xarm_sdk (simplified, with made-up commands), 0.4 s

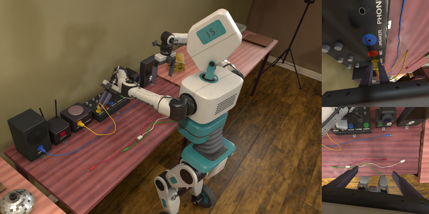R 371 26 298, 0 0 -100, 0 -100 0, 128. L 578 336 78, -13 69 -71, -98 -20 -1, 18. Base. Camera -583 1074 1180, 52 -59 -61, -68 -72 11
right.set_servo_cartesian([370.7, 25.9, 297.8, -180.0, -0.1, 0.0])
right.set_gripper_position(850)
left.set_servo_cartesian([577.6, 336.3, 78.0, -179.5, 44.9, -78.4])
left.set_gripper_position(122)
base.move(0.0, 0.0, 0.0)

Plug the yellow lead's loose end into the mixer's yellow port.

right.set_servo_cartesian([371.5, 26.0, 297.5, -180.0, 0.0, 0.0])
left.set_servo_cartesian([576.9, 334.3, 64.5, -180.8, 43.3, -79.7])
left.set_gripper_position(0)
